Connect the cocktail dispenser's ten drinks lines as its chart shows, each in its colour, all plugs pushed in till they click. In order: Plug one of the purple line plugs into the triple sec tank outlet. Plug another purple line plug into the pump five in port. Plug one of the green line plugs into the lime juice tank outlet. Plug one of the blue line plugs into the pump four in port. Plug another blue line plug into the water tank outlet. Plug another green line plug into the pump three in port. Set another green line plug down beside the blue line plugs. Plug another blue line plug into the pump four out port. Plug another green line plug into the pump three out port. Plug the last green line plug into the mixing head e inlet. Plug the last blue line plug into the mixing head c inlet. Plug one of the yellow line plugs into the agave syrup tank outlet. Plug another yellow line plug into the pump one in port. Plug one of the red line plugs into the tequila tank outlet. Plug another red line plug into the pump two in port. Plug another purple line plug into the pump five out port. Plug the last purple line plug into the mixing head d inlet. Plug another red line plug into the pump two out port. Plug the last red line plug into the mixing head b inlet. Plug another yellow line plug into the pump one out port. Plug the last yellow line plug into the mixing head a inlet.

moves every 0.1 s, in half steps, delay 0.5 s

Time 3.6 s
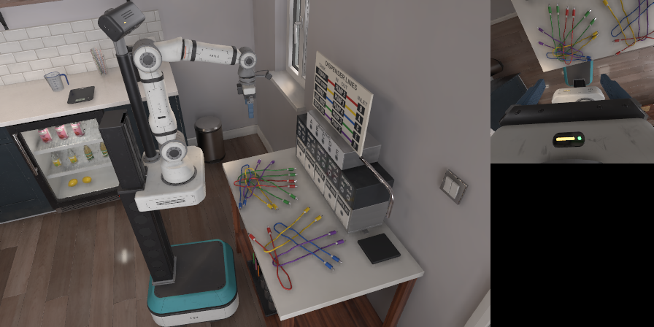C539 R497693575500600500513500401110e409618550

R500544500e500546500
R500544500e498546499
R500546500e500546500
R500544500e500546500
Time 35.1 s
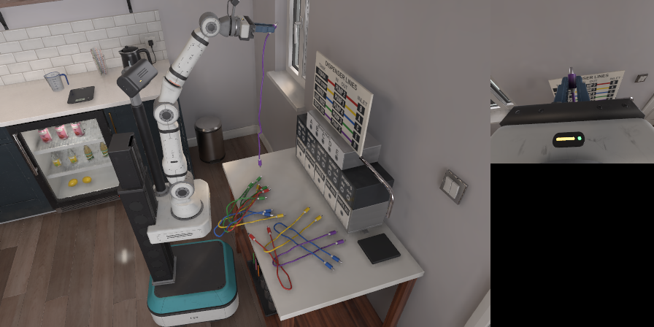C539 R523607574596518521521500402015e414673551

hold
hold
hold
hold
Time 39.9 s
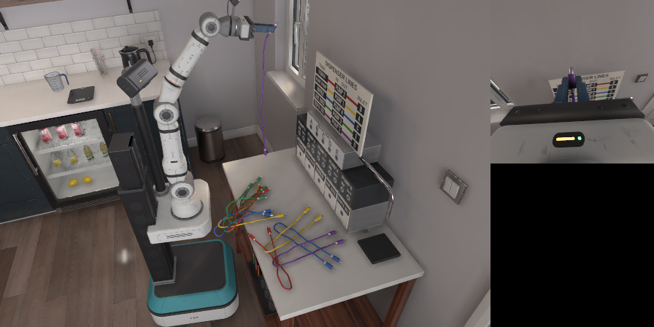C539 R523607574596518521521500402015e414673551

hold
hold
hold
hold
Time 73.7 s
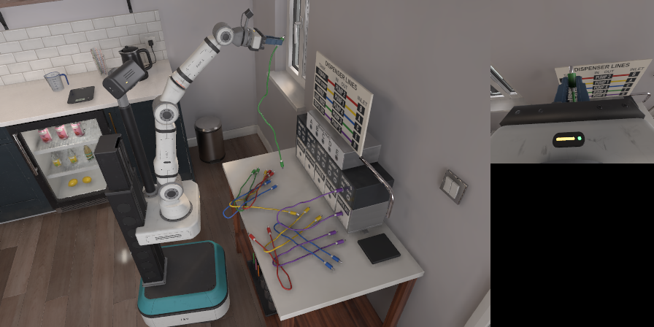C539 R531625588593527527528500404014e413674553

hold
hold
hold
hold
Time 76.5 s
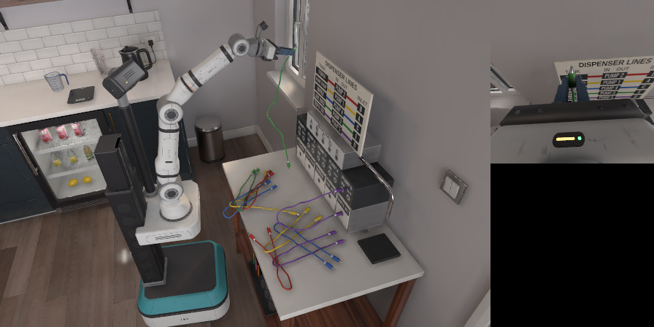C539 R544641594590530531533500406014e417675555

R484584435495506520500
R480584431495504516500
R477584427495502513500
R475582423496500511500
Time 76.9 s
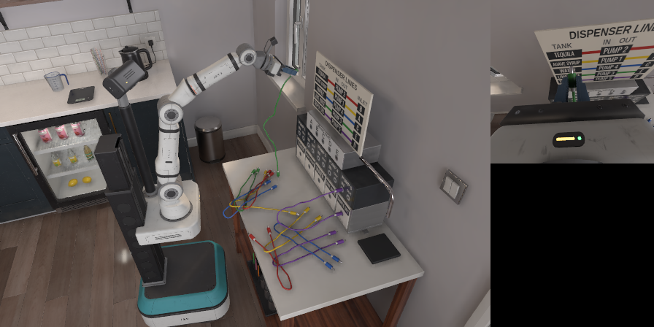C539 R546661590583549525529500404014e418675554

R476582422498500508500
R478582423499500506500
R479584424499500506500
R483586426498500508500
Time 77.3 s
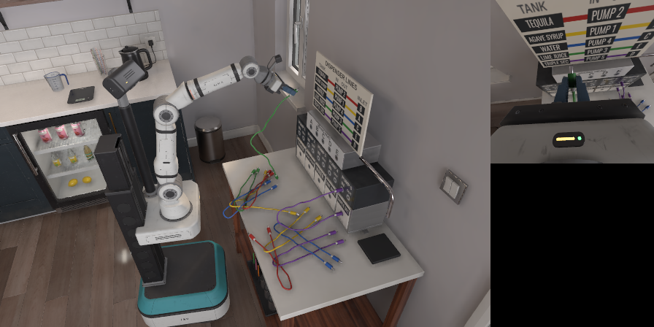C539 R544678578577561520525500403014e413674552

R488592429497500510500
R495594433497500510500
R505600438497500510500
R517602447497500510500
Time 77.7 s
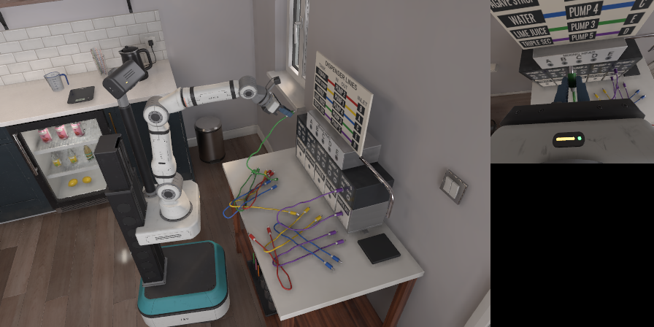C539 R539695562573566519526500403014e405673549

R528604459496500511500
R538604466495498513500
R547604474495498513500
R551602479493500512500
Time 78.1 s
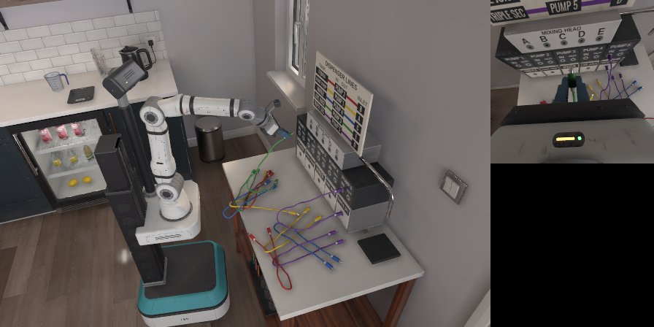C539 R537713548569570519526500403014e404673549

R550602485489502512500
R549602491482502511500
R549604498474500506500
R548602505466500503500
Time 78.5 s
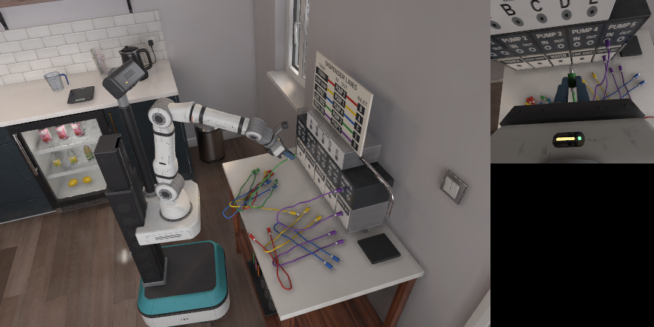C539 R541734539563575517527500404014e414674546

R544598507462502499500
R542594508462502494500
R543592502473500494500
R546592492486498496500
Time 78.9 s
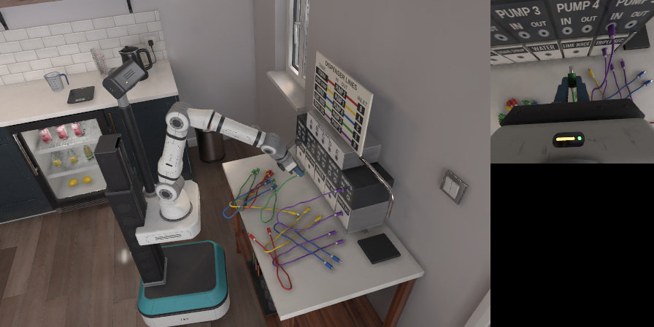C539 R552755535557582511526495404014e431679544

R550576489
R550552497498500499500
R537522503
R520508502
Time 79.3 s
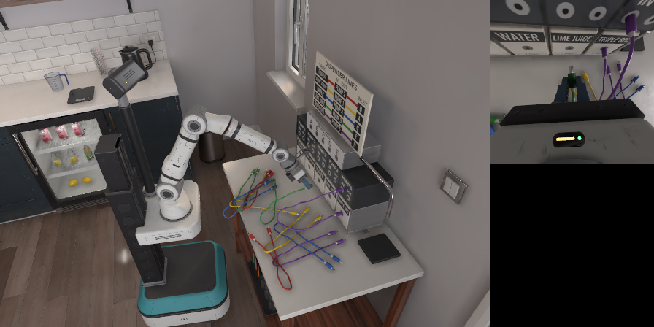C539 R561775536556582491526472408014e445684547

hold
hold
hold
hold
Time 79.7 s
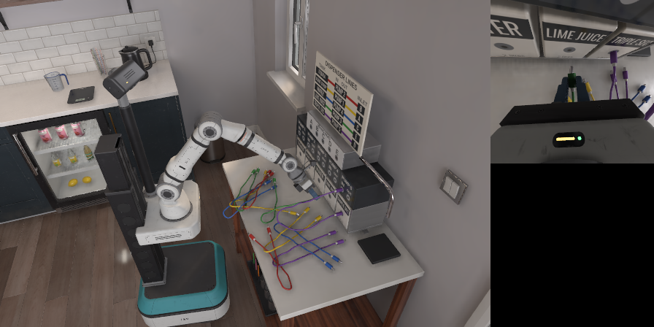C539 R571790535557581486526466410014e459693547

hold
hold
hold
hold
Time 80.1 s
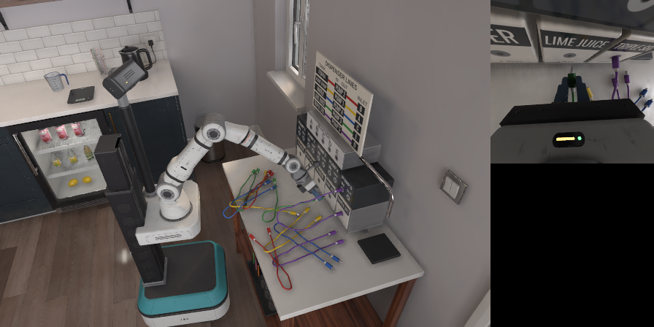C539 R573791535557581486526466410014e461695547

R498500499
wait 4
R501494505498504508500
R504488509495506516500
R507490508
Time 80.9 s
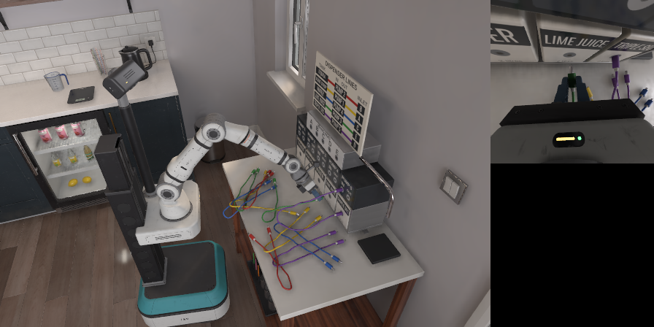C539 R573791535557581486526466410014e461694547

R508498502497502505500
R513504501
R519506504
R519508504
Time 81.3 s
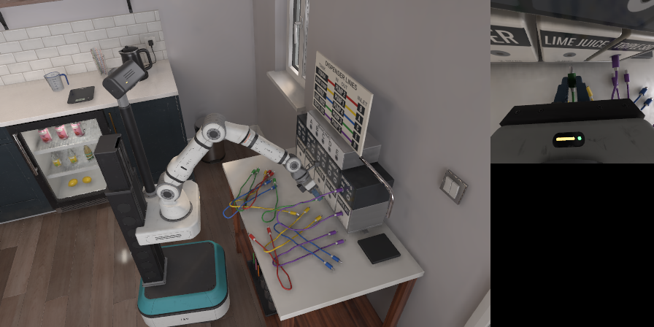C539 R573791536554582484526466410014e461695547

R517506503
R514504504
R513502501
R511502502
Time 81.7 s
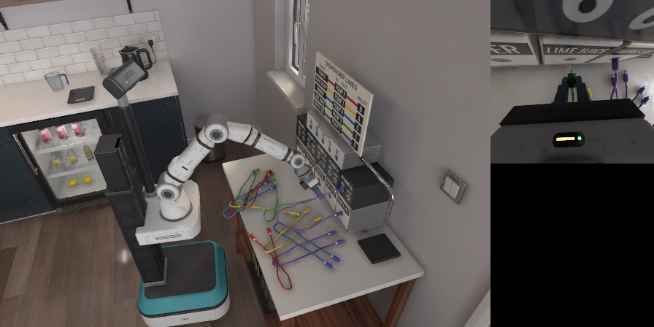C539 R575790537551584482526465410014e463697549

hold
hold
R504500500
hold
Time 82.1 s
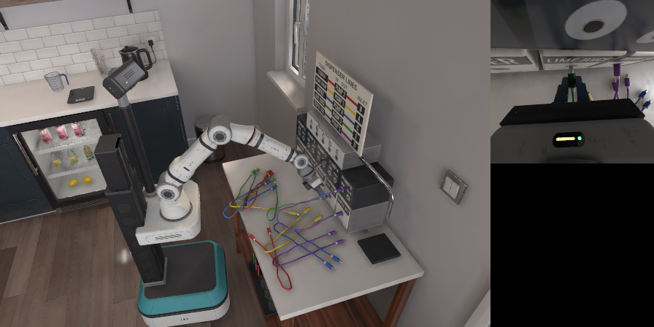C539 R579792537551584482526465410014e466699549

hold
hold
hold
R510500503
R518498506
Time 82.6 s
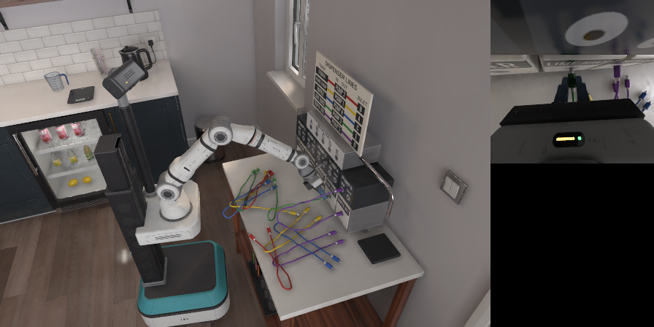C539 R579792537551584482526465410014e467700549

R524498507
R527498509
hold
hold
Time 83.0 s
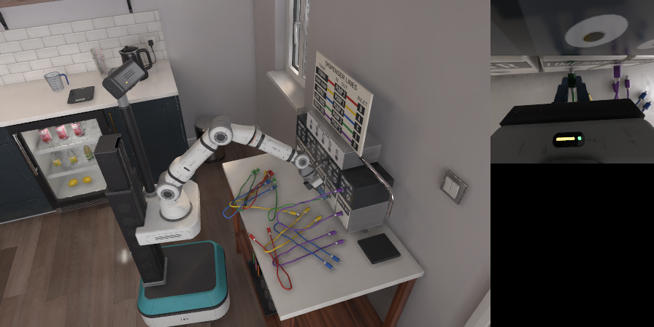C539 R580792537550584482526465410014e467700549

R503500502
R496500500
R494500499
hold
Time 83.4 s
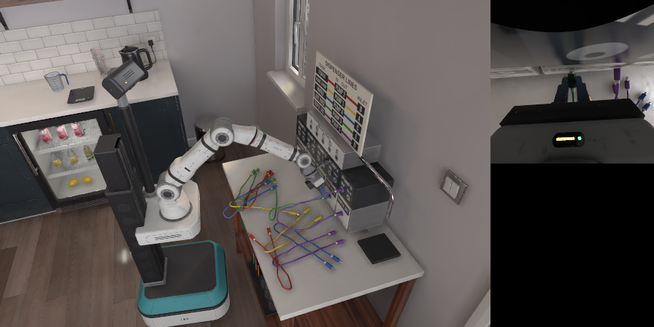C539 R581792538549585482526466410015e469702550

hold
R498498499500500500500
hold
hold
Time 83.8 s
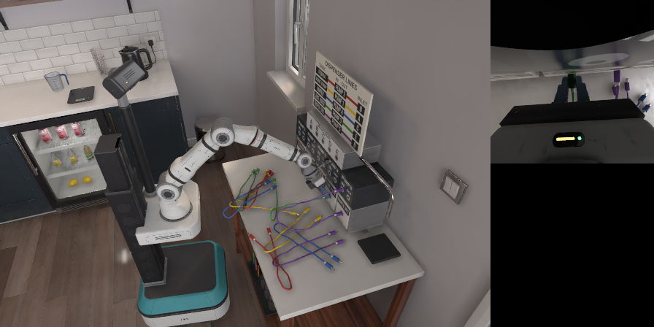C539 R582792538550584482526465410015e469701550

hold
R500498500
hold
hold
hold
R500498500500500500514
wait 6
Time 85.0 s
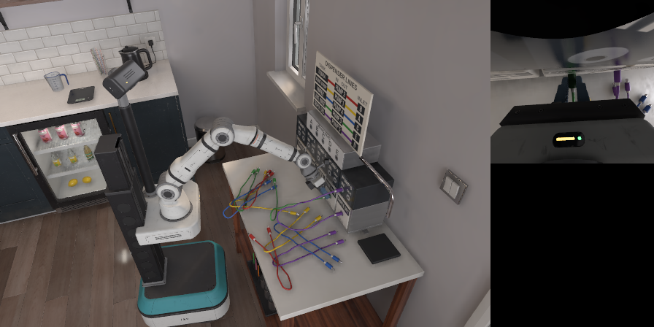C539 R582792538551584482526465410014e469701549

R486484501
R466456506
R453422498502504501500
R455402481504512500500
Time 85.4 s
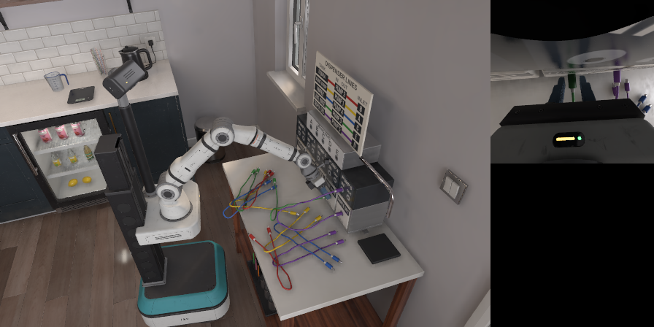C539 R582791538551584482526465410028e469701549

R470398453508522502500
R485400429511530502500
R497410408513538501500
R501424394516542500500
R500460384517546498500
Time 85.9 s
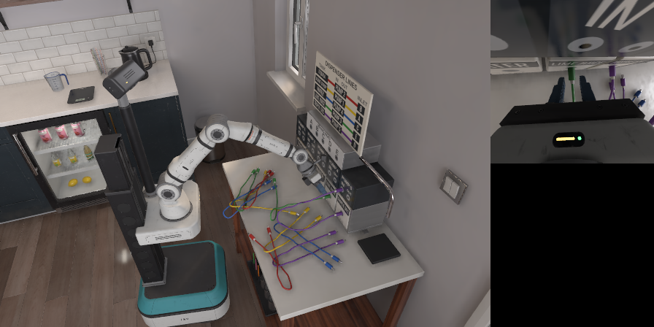C539 R577784539551584482525465410028e462696550

R498504379515548497500
R498548383515548495500
R500572392513544494500
R499584398511542493500
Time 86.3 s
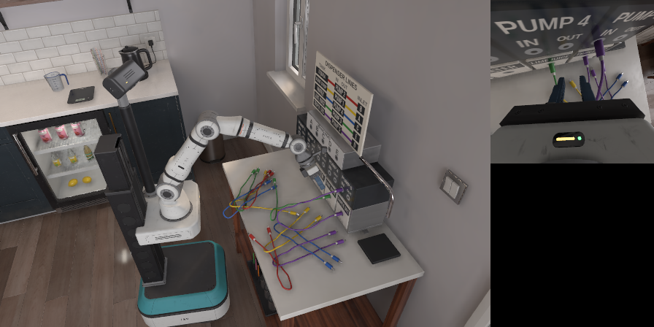C539 R573764526547586479507472404028e455691545

R501586399509540492500
R499584402510540490500
R497580406510538490500
R498570418508532491500
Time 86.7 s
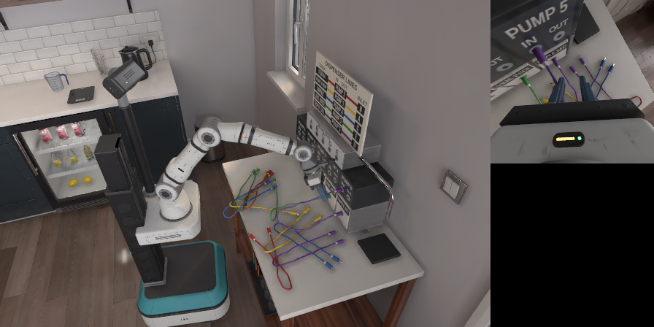C539 R572763503541588475476484404028e459694537

R498556435504526493500
R499534458503516495500
R500516479501508498500
R501504494
